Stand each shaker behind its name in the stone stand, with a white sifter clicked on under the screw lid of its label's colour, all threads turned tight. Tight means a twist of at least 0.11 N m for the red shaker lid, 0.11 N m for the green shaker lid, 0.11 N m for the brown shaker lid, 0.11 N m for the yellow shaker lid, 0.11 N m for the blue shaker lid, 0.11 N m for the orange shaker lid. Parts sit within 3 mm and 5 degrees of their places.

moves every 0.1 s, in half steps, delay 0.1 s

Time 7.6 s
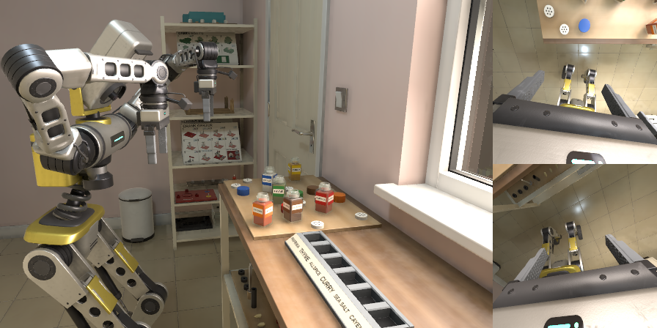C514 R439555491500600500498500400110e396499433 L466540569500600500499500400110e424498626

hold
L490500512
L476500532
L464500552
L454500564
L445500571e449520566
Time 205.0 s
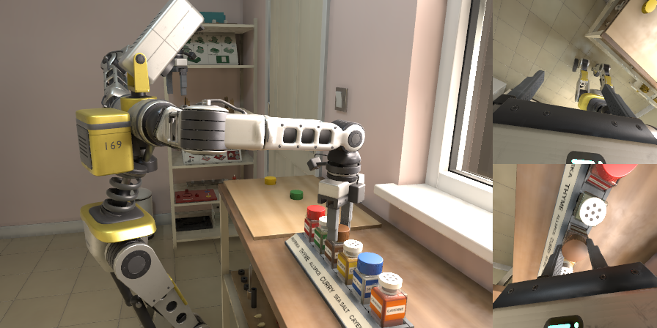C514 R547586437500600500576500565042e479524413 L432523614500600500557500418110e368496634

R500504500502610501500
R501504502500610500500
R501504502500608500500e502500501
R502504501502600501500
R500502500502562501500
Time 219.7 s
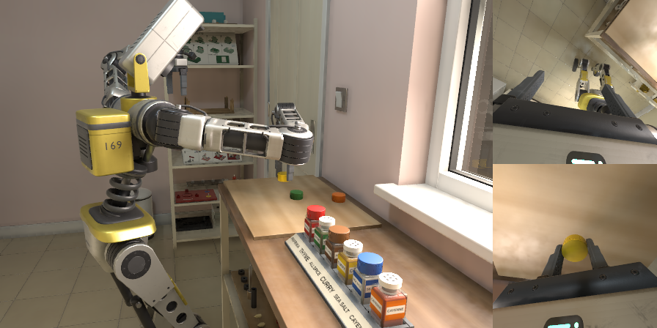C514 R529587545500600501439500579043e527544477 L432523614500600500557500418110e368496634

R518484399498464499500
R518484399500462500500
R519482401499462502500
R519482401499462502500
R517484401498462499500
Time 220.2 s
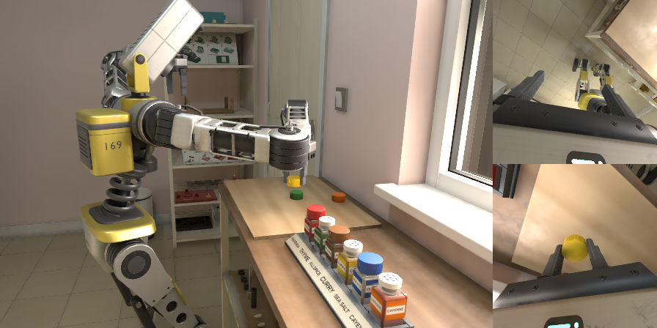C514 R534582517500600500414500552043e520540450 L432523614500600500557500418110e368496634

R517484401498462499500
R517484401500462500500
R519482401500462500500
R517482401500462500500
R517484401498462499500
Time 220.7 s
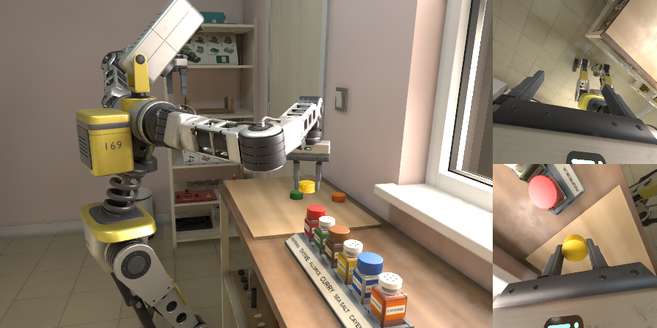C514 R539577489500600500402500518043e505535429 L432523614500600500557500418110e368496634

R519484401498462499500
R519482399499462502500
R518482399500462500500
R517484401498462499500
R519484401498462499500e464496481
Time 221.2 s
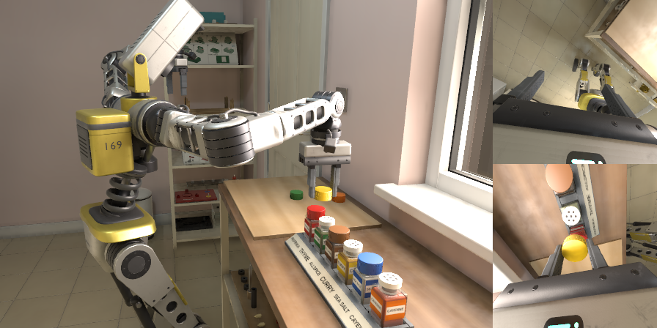C514 R544572461500600500402500482043e489530417 L432523614500600500557500418110e368496634

R519484401500462500500e467502484
R517486401500462500500
R517492401498462499500
R518502403498462499500
R515524415498464499500
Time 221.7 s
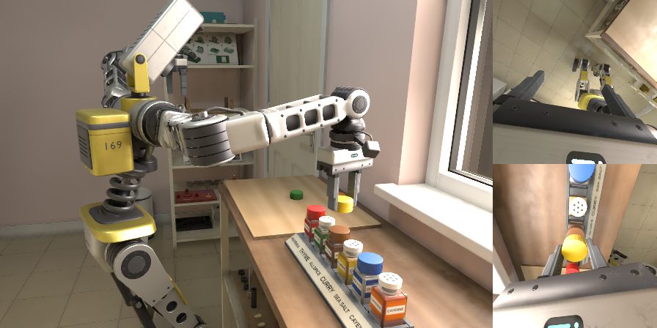C514 R548569434500600501415500448043e481528413 L432523614500600500557500418110e368496634

R512544433498470499500
R508548461498482499500
R502540486
R501524498
hold
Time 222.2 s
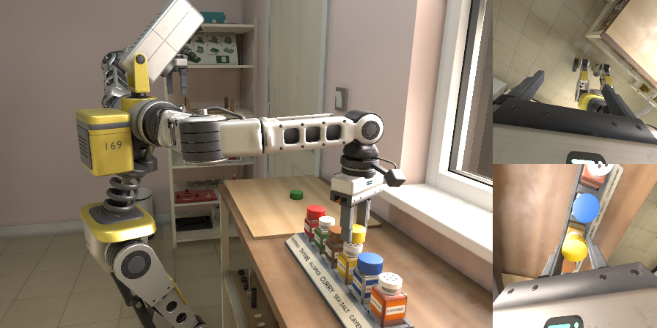C514 R550580421500600500426500433043e479528413 L432523614500600500557500418110e368496634

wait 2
R500500500
R500504500
R500508500
R500510500
R500510500
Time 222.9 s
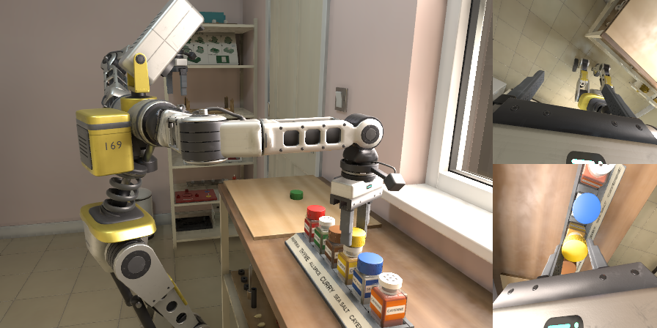C514 R551581421500600500425500433043e479528413 L432523614500600500557500418110e368496634

R500510500
R500510500
R500510500
R500510500
R500512500
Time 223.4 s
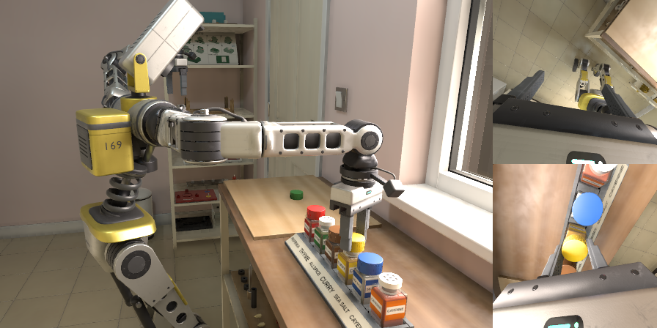C514 R551584421500600500425500433043e479528413 L432523614500600500557500418110e368496634

R500512500
R499510502
R500512500e496506499
R500516500e498506499
R502502501e502498501
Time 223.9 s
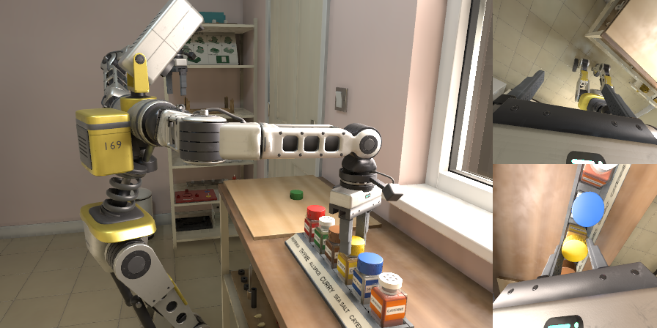C514 R551585421501600500425500433043e479528412 L431523614500600500557500418110e368496634

hold
R500502500
hold
R500502500500500500500
hold
R498502499500514500500
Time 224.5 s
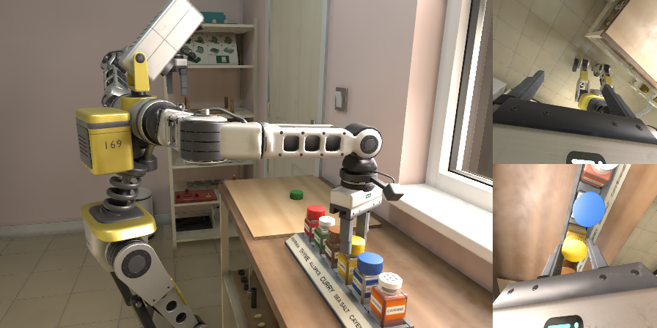C514 R551585421500600500425500433043e479528413 L432523614500600500557500418110e368496634

R498502499500556500500
R500502500500592500500
R500502500502606501500
R499502502502610501500e500504500
R499502502500610500500
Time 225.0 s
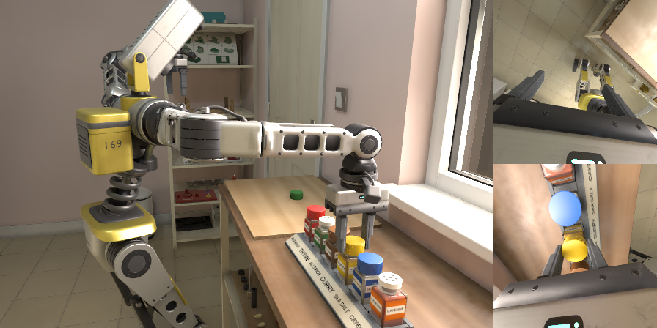C514 R551585421500600500401500486043e479527413 L432523614500600500557500418110e368496634

R499502502500608500500
R499504502500608500500
R499504502502608501500
R499504502502608501500e500502500
R499504502500608500500
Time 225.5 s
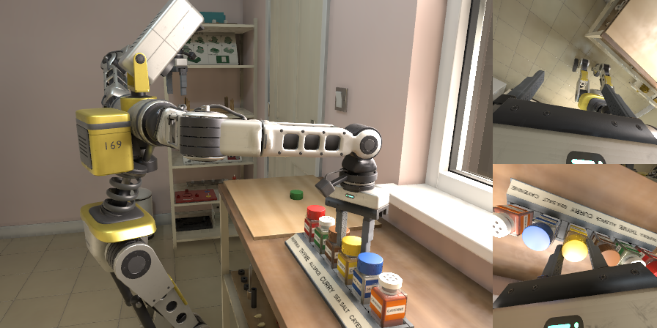C514 R551586421500600500439500579043e479526413 L432522614500600500557500418110e368496634

R499504502500608500500
R499504502502608501500
R499504502502608501500e500502500
R499504502500608500500
R499504502500608500500
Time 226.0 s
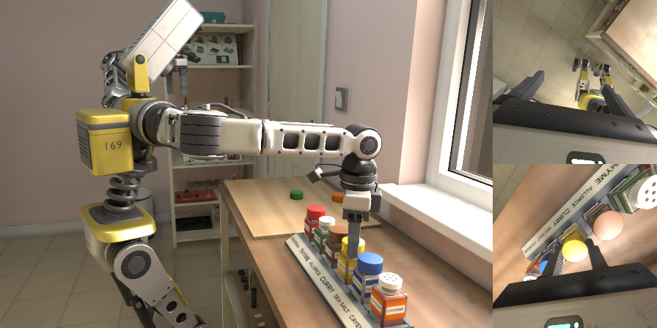C514 R550586421500600500537500593043e479526413 L432523614500600500557500418110e368496634

R499504502502594501500
R499504502502554501500
hold
hold
R500500500500500500500
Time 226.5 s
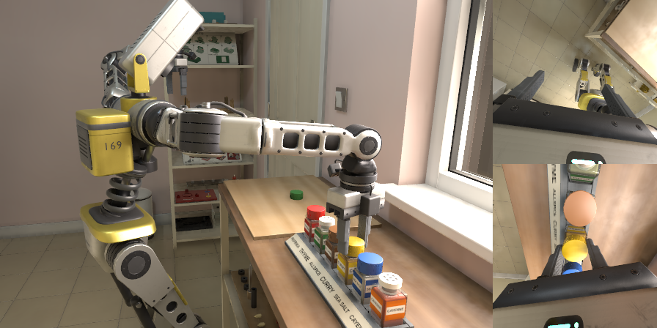C514 R550586421500600500586500551043e479525413 L432523614500600500557500418110e368496634

hold
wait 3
R500500500500500500511
hold
hold
hold
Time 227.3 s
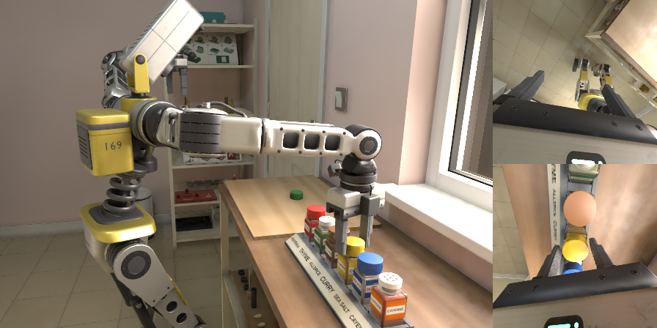C514 R550586421500600500586500551054e479525413 L432523614500600500557500418110e368496634

R500502500500474500500
R499502502500430500500
R499502502499400502500
R500500500500392500500
R500500500500392500500e501510498
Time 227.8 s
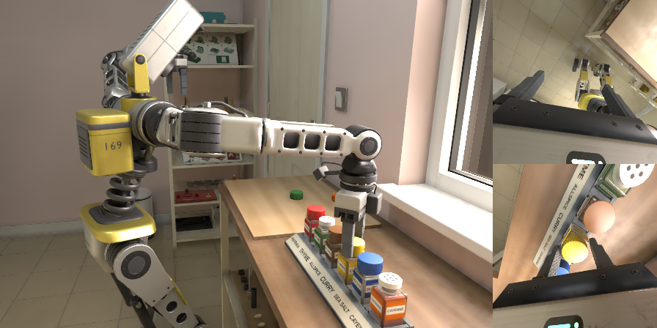C514 R550586422500600500546500589054e479525413 L432523614500600500557500418110e368496634

R500500500500392500500
R502500501500392500500
R500502500500392500500
R500500500500392500500
R500500500500392500500e498506499
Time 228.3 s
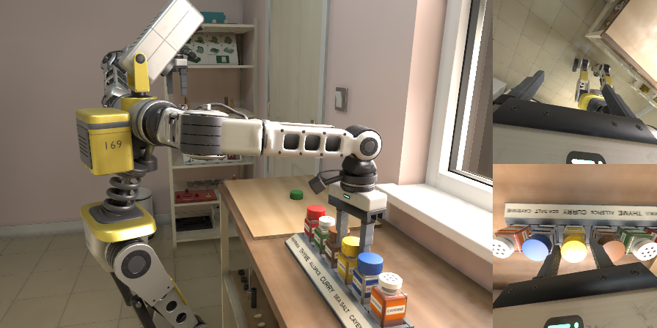C514 R550586422500600500447500585054e479525413 L432523614500600500557500418110e368496634

R500500500500390500500
R500500500500390500500
R500500500500392500500
R500500500500392500500e498504499
R500500500500392500500
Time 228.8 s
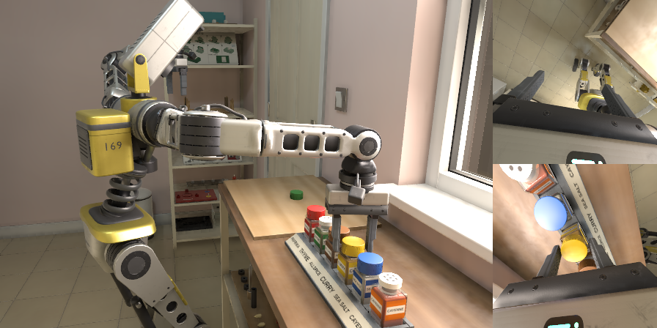C514 R550586422500600500400500496054e479526413 L432523614500600500557500418110e368496634

R500500500500392500500
R500500500500416500500
R500500500500460500500
hold
hold
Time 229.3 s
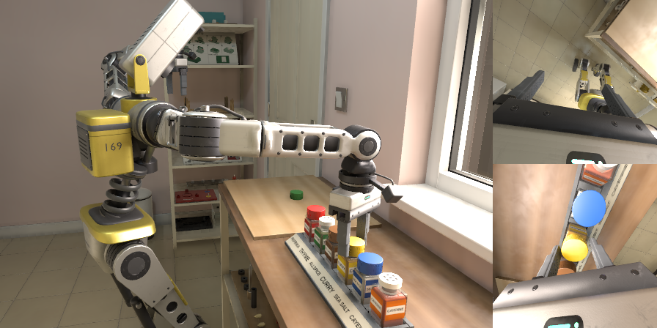C514 R550586422501600500426500433054e479526413 L432523614500600500557500418110e368496634

R500500500500502500460
R500500500500502500460
R500500500500500500460
R500500500500500500490
R500500500500508500490
R500500500500544500490e504508499
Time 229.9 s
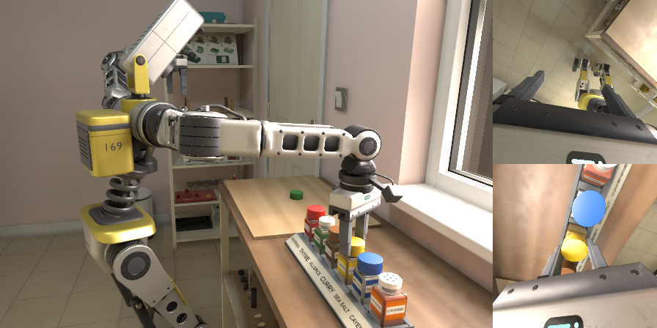C514 R550586421501600500426500433043e479526413 L432523614500600500557500418110e368496634

R500502500500582500500
R500502500500600500500
R500502500500602500500
R500502500502602501500
R498504499502604501500e500500500
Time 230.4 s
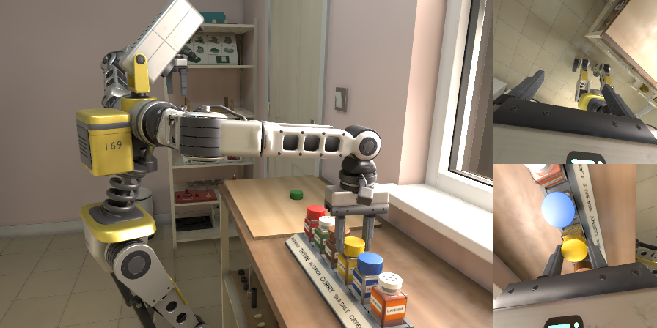C514 R551586421501600500400501499043e479526413 L432523614500600500557500418110e368496634

R498504499500604500500
R498504501499602502500
R498504499501602502500e502502501
R498504501502604501500
R498504501500604500500
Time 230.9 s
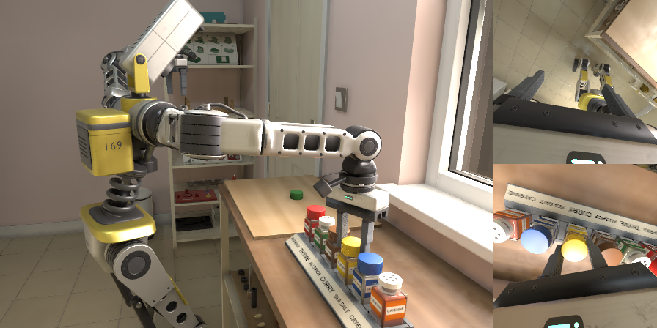C514 R551586421500600500444500583043e479526413 L432523614500600500557500418110e368496634

R498504501501602502500
R498504501501602502500e502502501
R498504501501602502500
R499504502501602502500
R499504504501604502500
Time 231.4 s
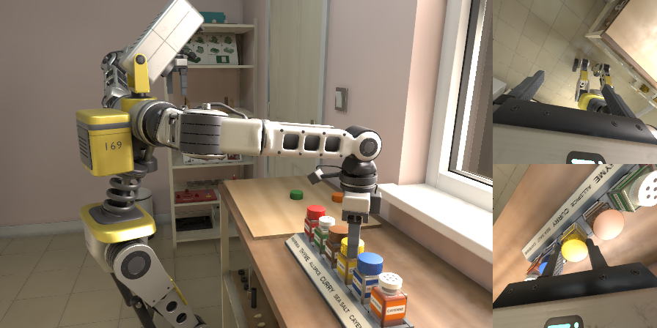C514 R551587421500600500539500592043e479525413 L432523614500600500557500418110e368496634

R499504504500604500500e498500499
R499504504500602500500
R499504504502602501500
R499504504502602501500
R499504504502602501500e498502499
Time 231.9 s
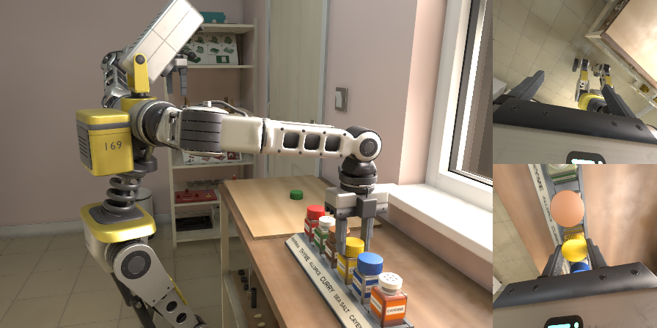C514 R550587421500600499598500517043e479524413 L432523614500600500557500418110e368496634

R499504502502602501500
R501504502502604501500
R501504504502596501500
R501504504500560500500
hold
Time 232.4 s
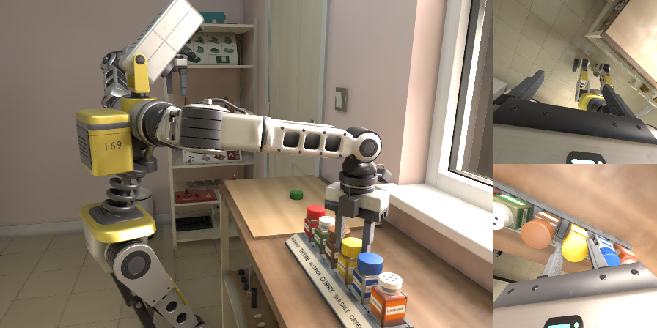C514 R551587421500600500572500430043e479523413 L432523614500600500557500418110e368496634

R501504502502508501500
R501504502
R500500500500500500500
hold
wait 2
R502500501500502500513
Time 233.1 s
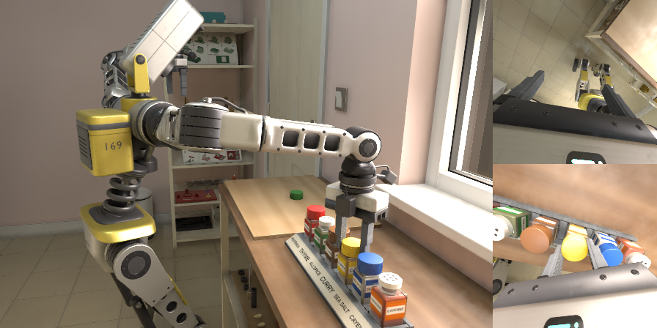C514 R550587421500600500566499425043e479523413 L432523614500600500557500418110e368496634

hold
hold
hold
hold
R499484502500504500500
R499460504502504501500
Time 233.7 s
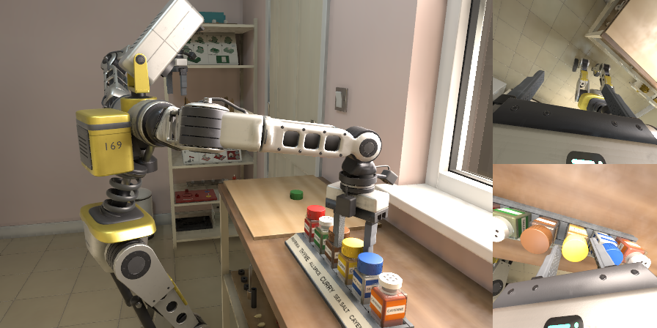C514 R551587421500600500565500424056e479523413 L432523614500600500557500418110e368496634

R499434504
R500416506500496500500
R497432532500484500500
R493462565500472500500
R494490584499464502500
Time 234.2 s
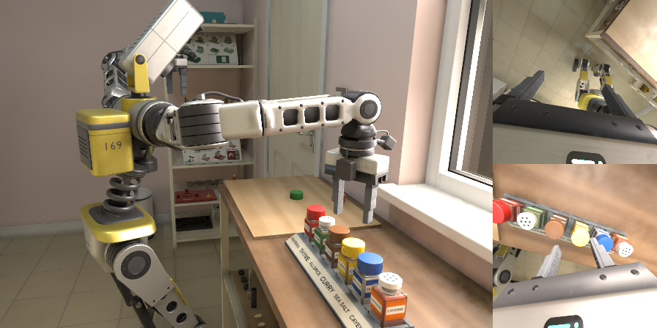C514 R550569427501600500570500428056e479521413 L432523614500600500557500418110e368496634

R494510590499462502500e523516507
R494518592500462500500e525520507
R492518591502462501500
R492516591502462501500
R494518592500464500500
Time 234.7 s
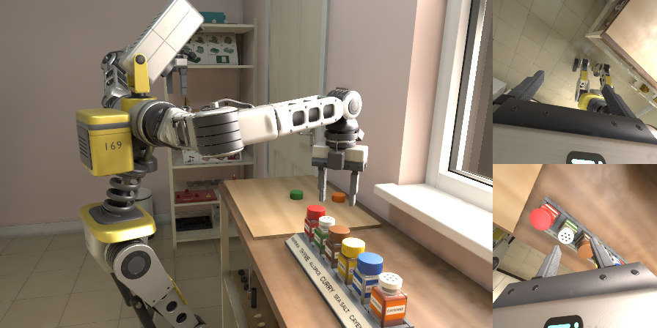C514 R548572452500600500591500458056e485525415 L432522614500600500557500418110e368496634

R494518592500464500500
R494518592502462501500
R492518591502462501500
R492518591500464500500
R492518589500464500500
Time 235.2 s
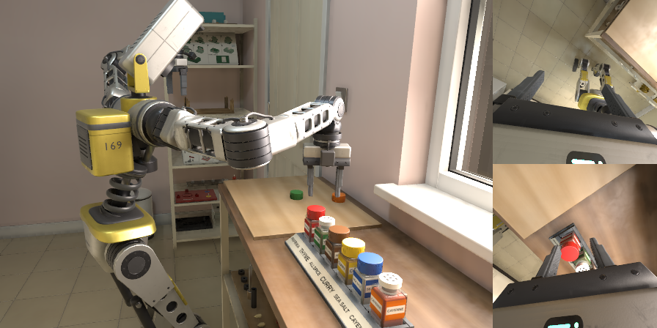C514 R546577477500600500600500493056e498532423 L432523614500600500557500418110e368496634

R492518589500462500500
R494516592500462500500
R494516592502464501500
R494516592502464501500e544524563
R492518589500462500500e542522571
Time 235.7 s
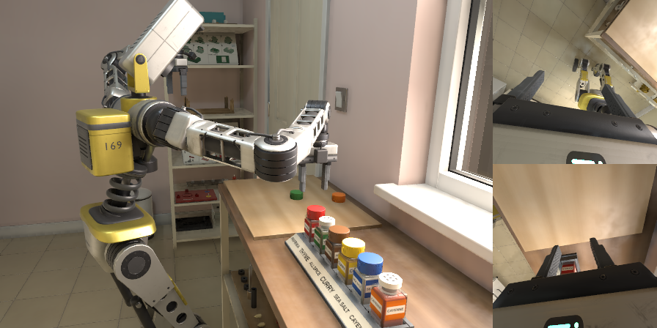C514 R544582503499600500596500529056e513543438 L432523614500600500557500418110e368496634

R492516591500462500500
R492518591500464500500
R494518590501464498500
R494518590502462499500
R492516591502462501500e520496575
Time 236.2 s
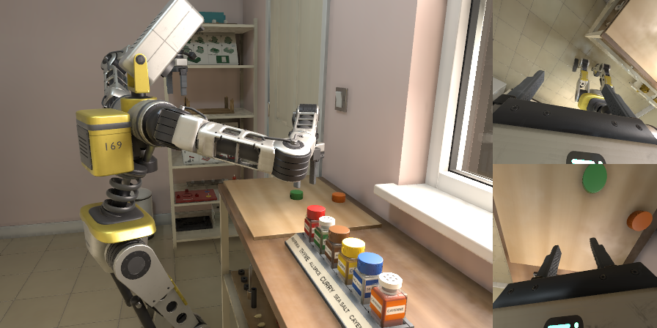C514 R543586528500600500579500561056e523549459 L432523614500600500557500418110e368496634

R492518591500464500500e516490578
R493518588501466498500
R493520581500466500500
R495522559500476500500
R499528533502488499500
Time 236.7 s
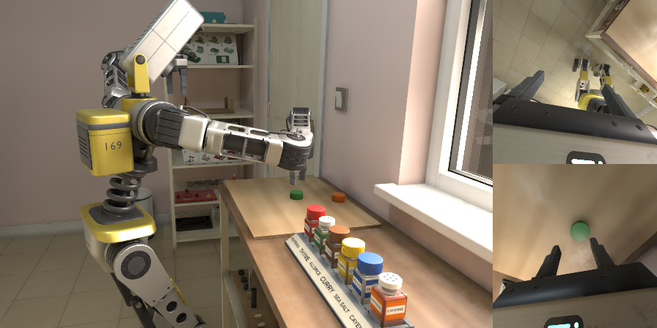C514 R541592552499600499554501584056e526549481 L432523614500600500557500418110e368496634

R498522512502494499500
R499508502
hold
hold
R502520499
R502538499
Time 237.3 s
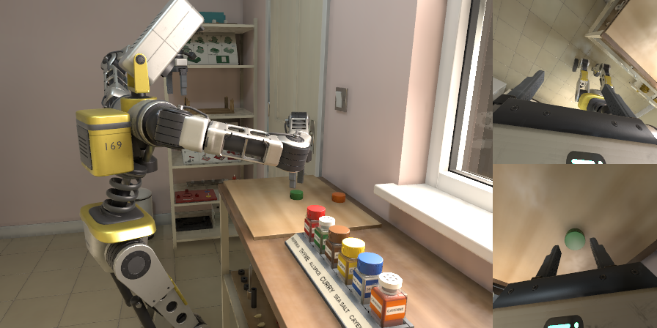C514 R540595555500600500551500586056e526551485 L432523614500600500557500418110e368496634

R501542498
R501536498
R500524500
R500514500
hold
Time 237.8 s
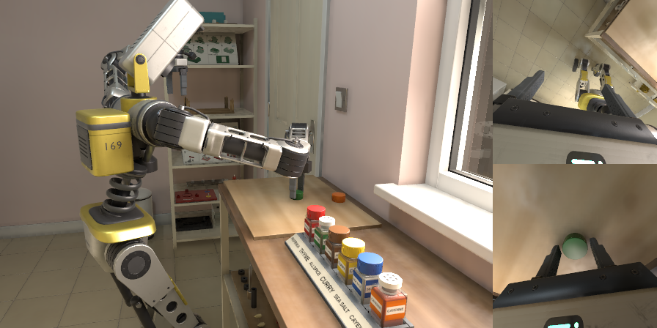C514 R541604555500600500551500586056e525554484 L432523614500600500557500418110e368496634

hold
hold
R500500500500500500460
R500500500500500500460
R500500500500500500460
R500500500500500500490
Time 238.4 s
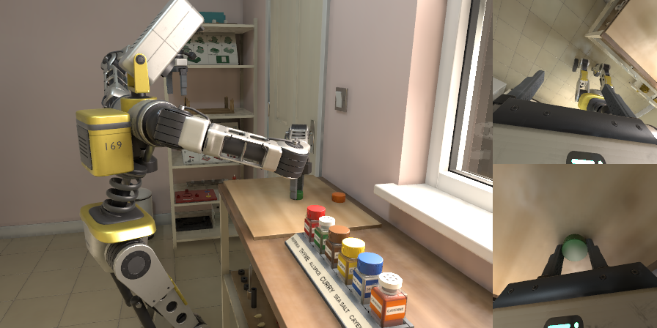C514 R541605555500600500551500586042e525555484 L432523614500600500557500418110e368496634

R500500500500500500490
R500500500500500500490
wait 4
R500476500
R501454498500498500500
R501442482500488500500
R500442465499476502500
R501450448499470502500
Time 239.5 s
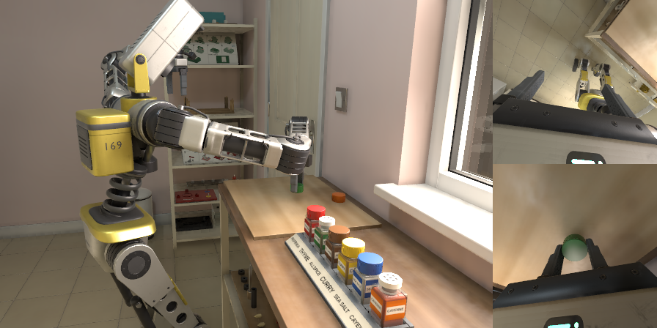C514 R541597553500600500548500588042e526551483 L432523614500600500557500418110e368496634

R502464436500466500500
R503476428500464500500
R503482426500464500500
R503484426498462499500
R503484428498462501500
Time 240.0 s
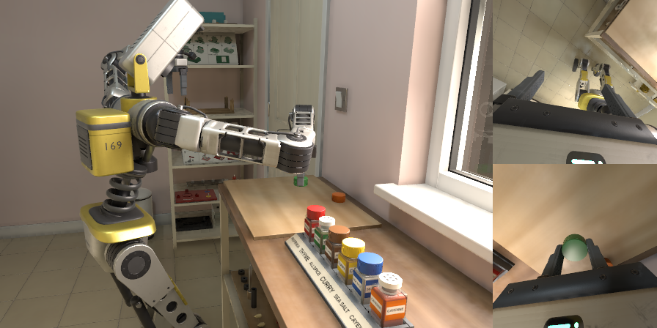C514 R541587535500600501517499599042e525546466 L432523614500600500557500418110e368496634

R503484428499464502500
R503484426500464500500
R503484426500464500500
R503484426500464500500
R503484426500464500500
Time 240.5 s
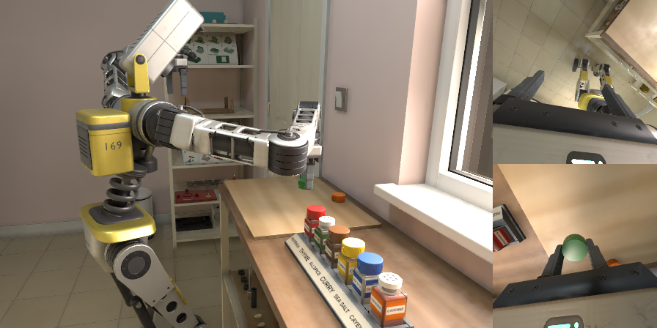C514 R542583515500600500481500598042e519542448 L432523614500600500557500418110e368496634

R503484426498464501500
R503484428498464501500
R503484428500464500500
R501484425500464500500
R503484426500462500500
